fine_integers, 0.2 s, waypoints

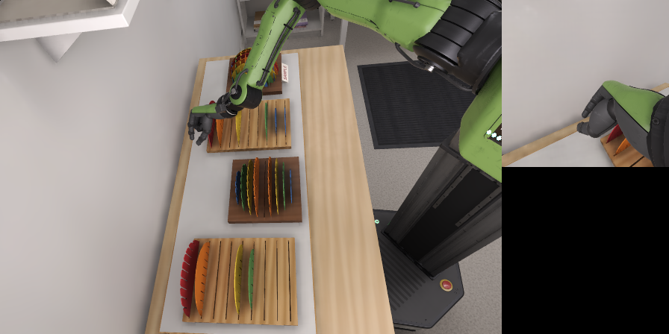R 455 -591 146, 63 8 -77, 19 -98 6, 5, tips 15 32 125, 16 61 126, 6 43 74, -10 40 66. Base. Camera 562 16 843, -21 -50 -84, -80 58 -15
45469,-59130,14636,-29307,-3163,-10645,475,1542,3244,12479,1560,6107,12568,635,4331,7407,-971,4048,6609,0,0,0

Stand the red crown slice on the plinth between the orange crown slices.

45488,-59017,14656,-29326,-3179,-10614,454,1550,3260,12478,1552,6108,12565,631,4344,7380,-971,4047,6619,0,0,1055
